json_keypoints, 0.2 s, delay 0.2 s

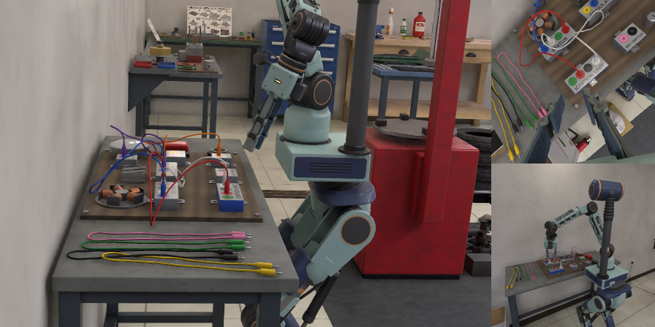R 231 413 183, 36 -10 -93, -44 -89 -8, 38. Base. Camera 440 2002 548, -12 -96 -25, -99 11 5
{"arm": {"points": [187.3, 424.6, 294.1, 243.5, 438.9, 185.2, 217.9, 387.3, 180.5]}, "base": [0.0, 0.0, 0.000]}

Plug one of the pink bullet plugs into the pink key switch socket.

{"arm": {"points": [236.6, 437.7, 296.0, 267.0, 467.3, 180.1, 236.5, 418.6, 174.0]}, "base": [-0.1, -0.1, 0.000]}
